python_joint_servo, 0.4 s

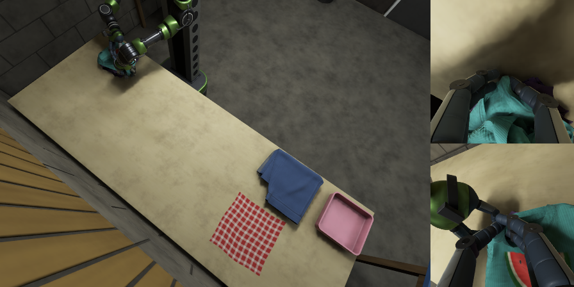R joints -15 -20 100 76 -53 43, 439 -4 101, 66 40 -64, 26 -92 -30, 0, tips 0 -4 145, 12 -1 146, -12 3 148. L joints -12 -4 89 30 -58 150, 441 66 20, -18 -17 -97, 79 -61 -4, 13, tips 0 16 146, 12 -13 147, -12 -16 146. Torso joints 721. Base. Camera 835 937 1113, -32 -15 -93, -62 78 8
right.servo_j([-0.267, -0.350, 1.753, 1.321, -0.925, 0.752])
right.gripper.move(0.000)
right.move_thumb(0.000, -0.004, 0.145)
right.move_index(0.012, -0.001, 0.146)
right.move_middle(-0.012, 0.003, 0.148)
left.servo_j([-0.213, -0.063, 1.551, 0.532, -1.004, 2.618])
left.gripper.move(0.013)
left.move_thumb(0.000, 0.016, 0.146)
left.move_index(0.012, -0.013, 0.147)
left.move_middle(-0.012, -0.016, 0.146)
torso.move(0.721)
base.move(0.000, 0.000, 0.000)

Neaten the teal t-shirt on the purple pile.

right.move_thumb(0.000, 0.019, 0.130)
right.move_index(0.012, -0.018, 0.136)
right.move_middle(-0.012, -0.019, 0.135)
left.servo_j([-0.217, -0.055, 1.540, 0.531, -1.000, 2.620])
left.gripper.move(0.000)
left.move_thumb(0.000, 0.008, 0.146)
left.move_index(0.012, -0.004, 0.146)
left.move_middle(-0.012, -0.008, 0.147)
